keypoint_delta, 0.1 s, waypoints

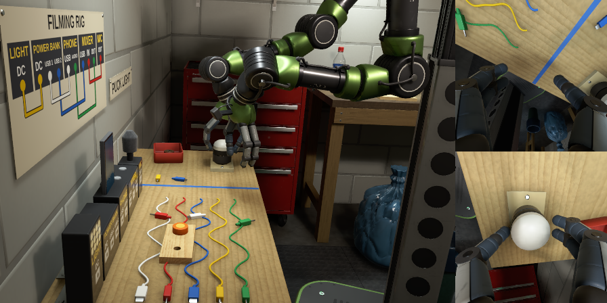R 3 368 1224, -15 99 -2, -98 -15 -16, 64, tips 0 -41 145, 12 40 147, -12 40 147. L 44 324 1007, 0 100 0, -48 1 88, 70, tips 0 44 145, 12 -43 147, -12 -43 147. Camera 1232, 1 30 95, 100 -5 0

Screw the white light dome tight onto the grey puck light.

R497500506500500520516501452t500500500i500500500m500500500 L500499500502501497498501505t500499500i500499500m500500500
